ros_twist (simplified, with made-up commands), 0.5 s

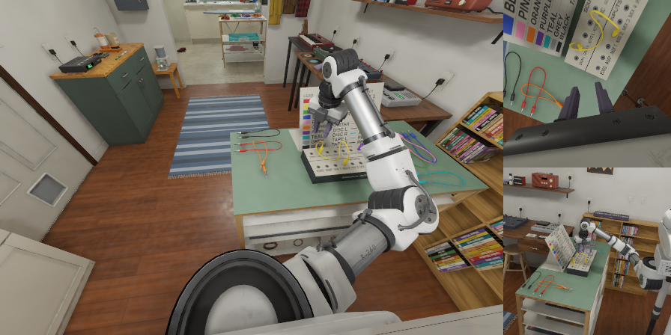R 712 -319 990, 10 -14 -98, -80 -60 0, 30. Base. Camera 248 -10 1357, 66 -8 -75, -12 -99 0

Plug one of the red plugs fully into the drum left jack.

twist: {linear: {x: 0.139, y: 0.223, z: -0.073}, angular: {x: 0.72, y: 0.33, z: -0.70}}
gripper: {position: 0.030}
cmd_vel: {linear: {x: 0.000, y: 0.000}, angular: {z: 0.000}}
